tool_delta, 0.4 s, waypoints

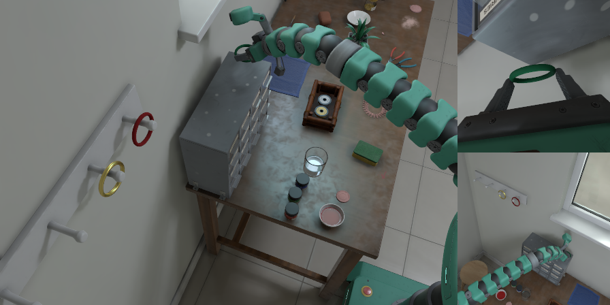R 38 942 1008, -53 67 52, -70 0 -71, 78. Camera 2069, -2 84 54, 100 2 0

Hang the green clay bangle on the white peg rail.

R511597391492502480497
